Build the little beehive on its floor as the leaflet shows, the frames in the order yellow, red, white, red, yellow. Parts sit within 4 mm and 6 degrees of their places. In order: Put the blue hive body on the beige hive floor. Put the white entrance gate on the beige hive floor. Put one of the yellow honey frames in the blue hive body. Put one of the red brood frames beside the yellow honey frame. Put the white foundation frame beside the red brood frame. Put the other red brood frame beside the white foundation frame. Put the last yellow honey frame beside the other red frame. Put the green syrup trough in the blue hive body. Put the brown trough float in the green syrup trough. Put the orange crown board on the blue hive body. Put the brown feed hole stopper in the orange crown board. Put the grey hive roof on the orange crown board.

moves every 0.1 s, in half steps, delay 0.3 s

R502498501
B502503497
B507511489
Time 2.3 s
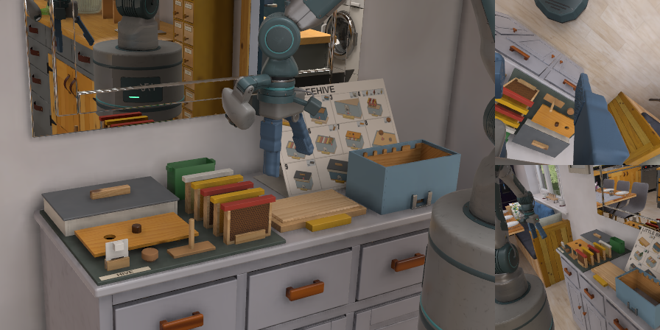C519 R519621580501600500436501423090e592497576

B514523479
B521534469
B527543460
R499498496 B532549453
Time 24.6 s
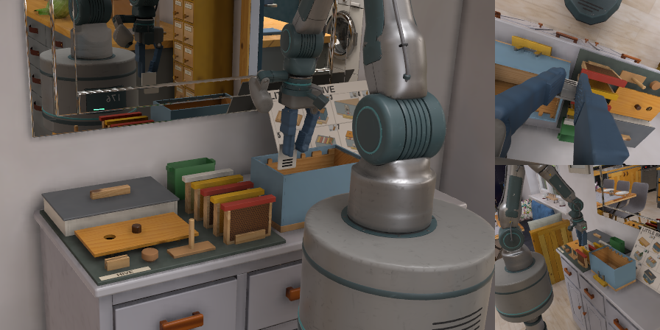C519 R536636656495600500414496449019e560497601

R573536541
R547566525
R522590512
R507594504
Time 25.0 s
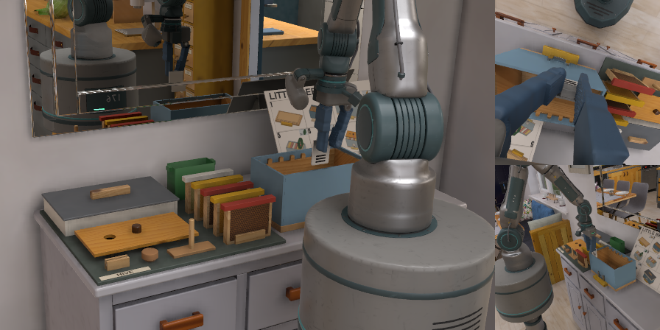C519 R557639668495600500414496449019e566500609

R499578498
R497552497
R499524496
hold
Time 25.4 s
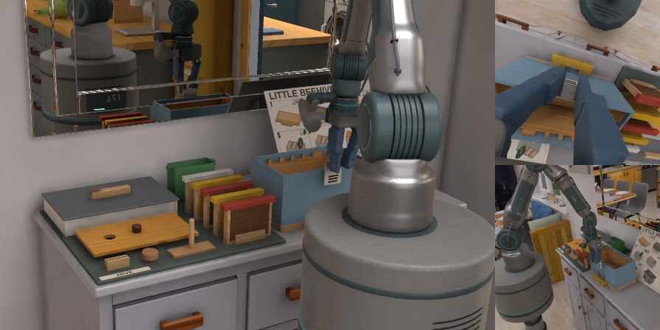C519 R560656670496600500414497449019e566509625

R499500498
hold
hold
R492502502498500501500
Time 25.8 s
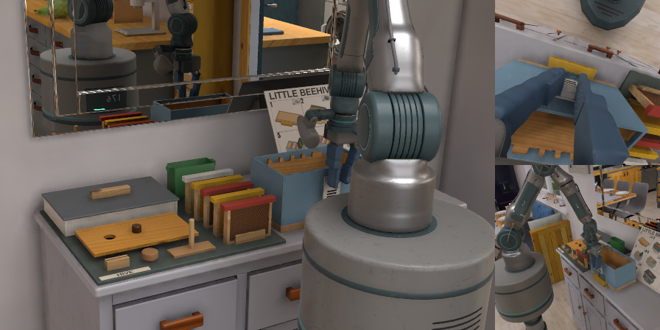C519 R560660670496600501414497449019e566511627

R488506508498498501500
R490514507
R496524501
R499536496
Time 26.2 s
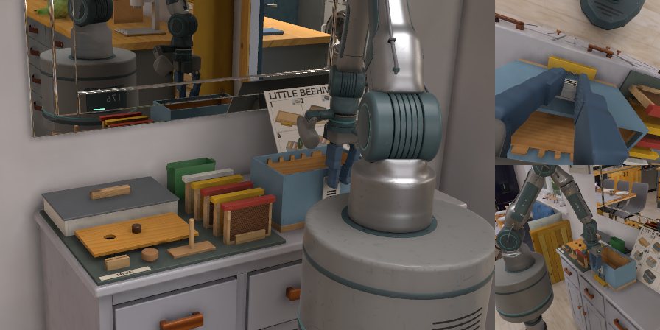C519 R558662671496600499414496449019e565512629

R501542496
R499538496
R499528498
R499514498
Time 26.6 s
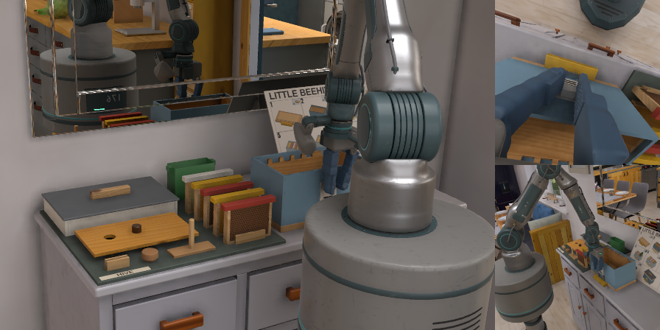C519 R558668671496600499414496448019e565517634

hold
hold
R501502498498500501510
R501502496498500501508
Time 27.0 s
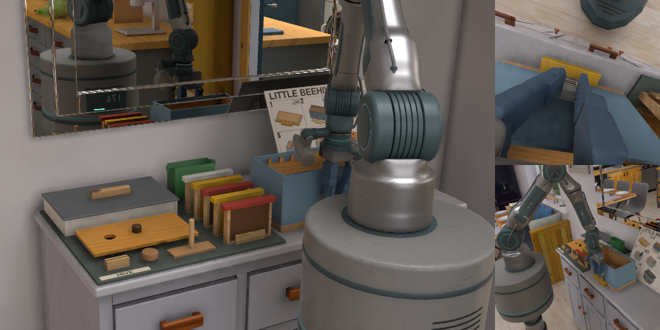C519 R558672671496600500414497448019e564519637

hold
R499500498
R499492498
R499474498
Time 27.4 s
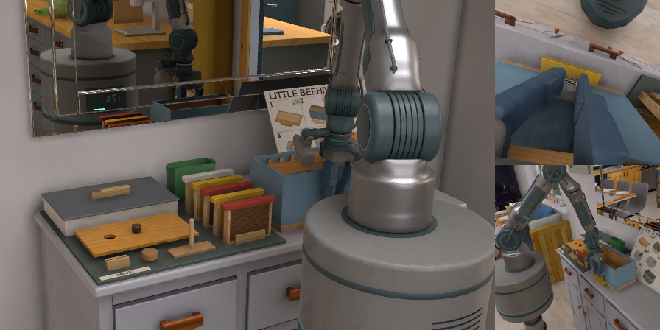C519 R558673671496600499415496448027e564520637

R497452497
R497422497
R497400497
R490396495498494501500
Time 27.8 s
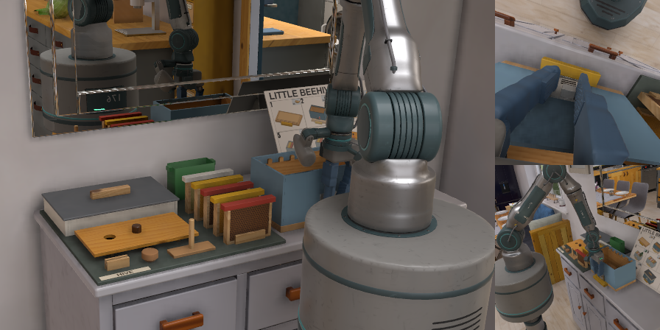C519 R558670671496600499414496448027e565517634

R481410491497486503500
R467442489495474506500
R456472486494466506496
R451492484492462507500
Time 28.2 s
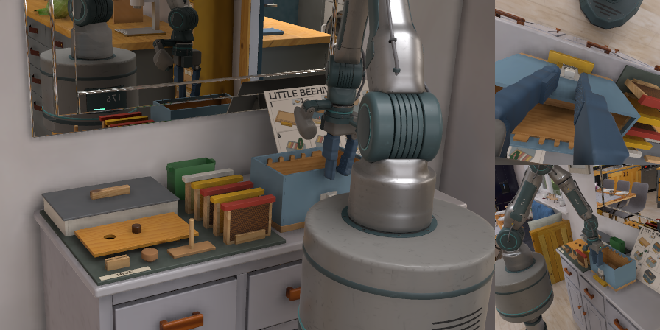C519 R556651671495600499416496446027e565505619

R451498484492462507500
R453498483490462507500
R455498482490462507500
R455498482492462507500
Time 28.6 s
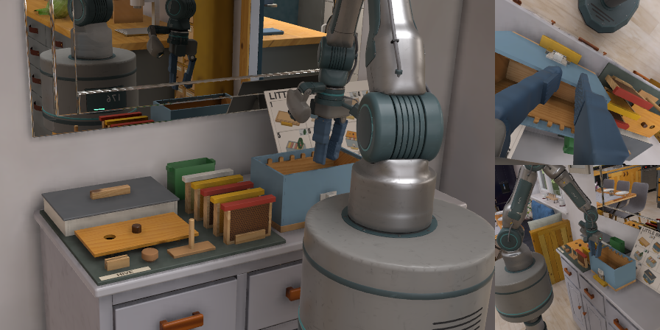C519 R548646668492599493432489428023e562505618

R453498483491464505500
R453496483491464505500
R455498482489462503500
R457498484489462503500
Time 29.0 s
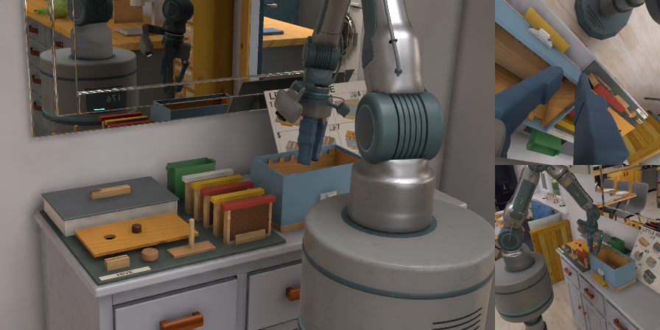C519 R537645665491598483457481412023e558507620

R455498484490464503500
R455498482490464503500
R455496482490462501500
R457496484489462499500
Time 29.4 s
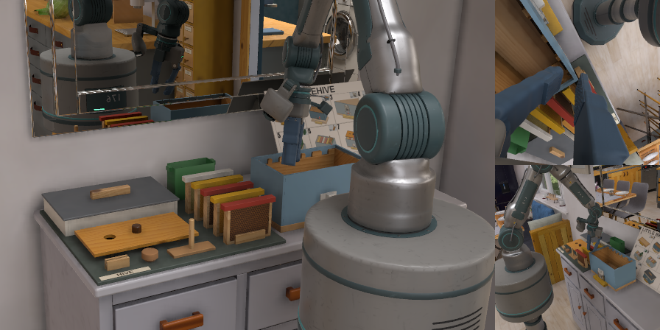C519 R528646662495596473483473405023e551510622

R457498484489464499500
R457500484489464499500
R458502486489462499500
R458508486489462497500
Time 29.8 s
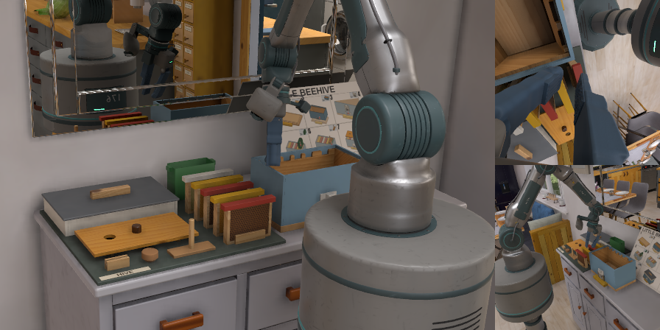C519 R519645659503594466508466406023e544513624

R460514485489464497500
R460528485491464497500
R464540486493468496500
R476544491495478497500
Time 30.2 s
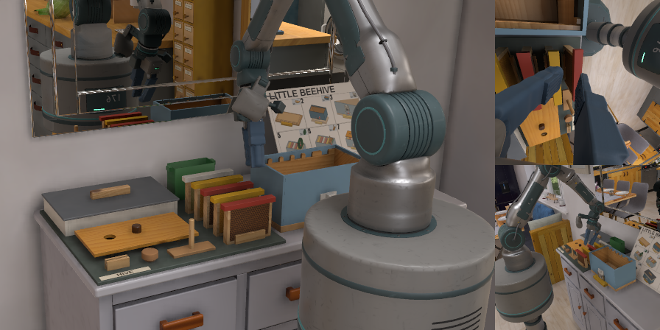C519 R511647657514591461530459414023e534519626

R488538495498488499500
R498522499
hold
hold
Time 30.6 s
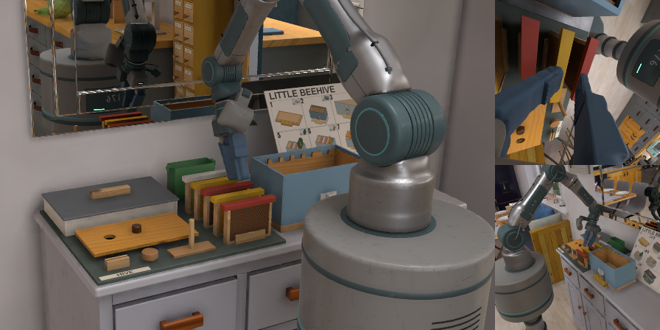C519 R504656655524589460545454424023e526527630

hold
R501514498
R501530496
R501532496
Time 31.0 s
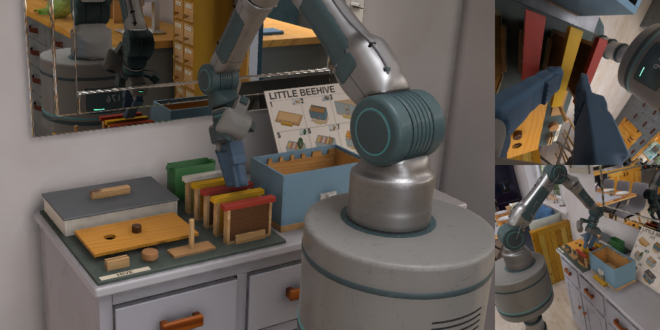C519 R504657655524589461546454424023e525528630

R502522499
R502510499
hold
hold
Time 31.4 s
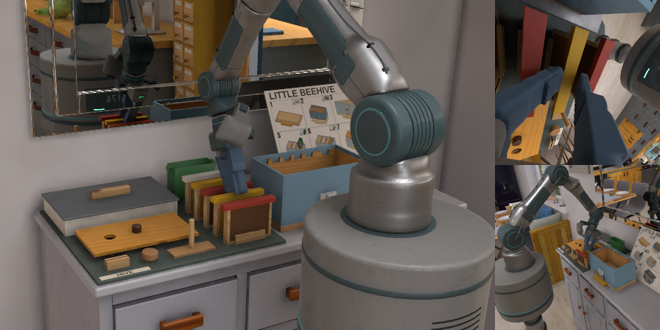C519 R504662655524589460545454424023e524531632

R501498498500500500490
hold
hold
hold
hold
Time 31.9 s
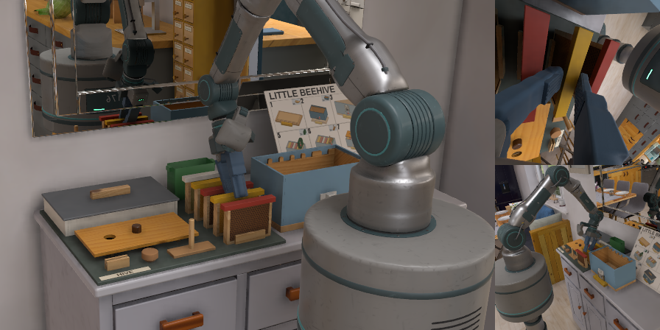C519 R504663655524589460545454424023e523532632

hold
R502488499500500500490
R502474499
R502452499
R502430499
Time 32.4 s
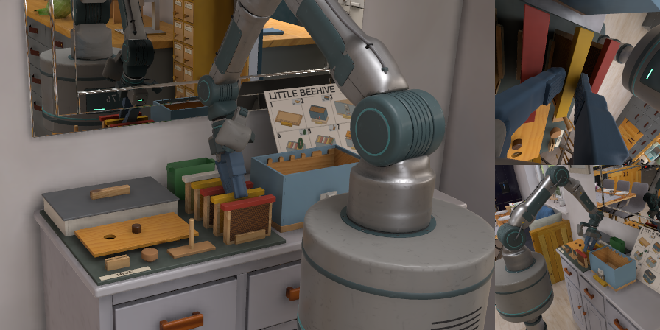C519 R504663655524589460545454424019e524531632

R502414499
R502412499500500500500
R501424498
R499444498
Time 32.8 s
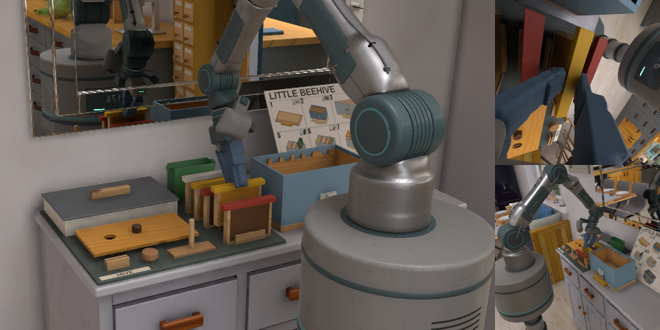C519 R504653655524589461545454424019e527524627

R500468500
R502486499
hold
hold
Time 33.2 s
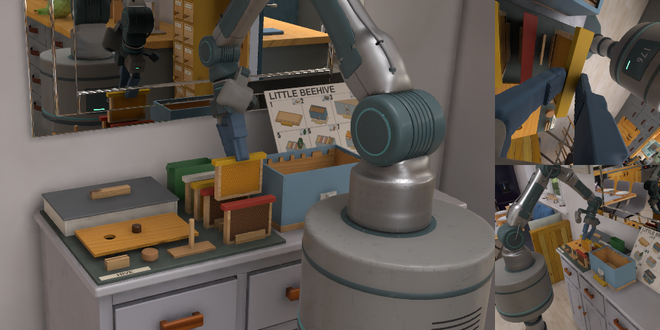C519 R504639655524589461545454424019e530518623

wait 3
R499498498
hold
R501496498
hold
